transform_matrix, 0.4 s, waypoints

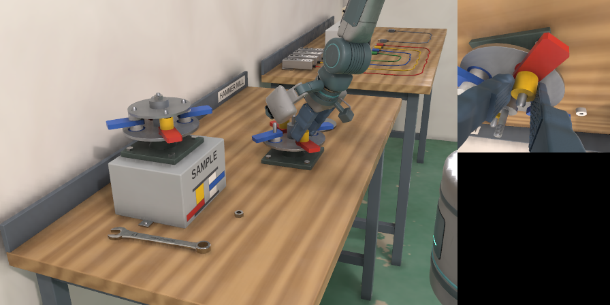R 504 -136 86, 49 -25 -84, 47 88 1, 25. Camera 174 982 530, 39 -84 -39, -91 -40 -4
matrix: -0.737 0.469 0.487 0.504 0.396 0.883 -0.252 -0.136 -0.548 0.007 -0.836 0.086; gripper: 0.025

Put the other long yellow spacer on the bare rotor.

matrix: -0.737 0.468 0.487 0.503 0.395 0.883 -0.252 -0.136 -0.548 0.007 -0.836 0.084; gripper: 0.037
